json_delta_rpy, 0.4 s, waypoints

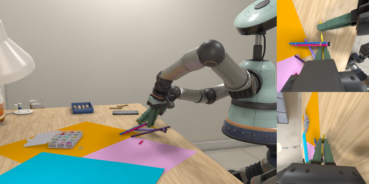R 478 290 29, 37 78 -50, -18 -47 -86, 7. L 408 323 34, 35 -15 -92, -38 -93 0, 7. Camera -229 1531 417, 49 -85 -17, -87 -50 0

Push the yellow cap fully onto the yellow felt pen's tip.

{"right": {"position": {"x": -20.1, "y": 7.7, "z": 0.3}, "grip": 0.00}, "left": {"position": {"x": -0.1, "y": 0.0, "z": 0.1}, "grip": 0.00}}
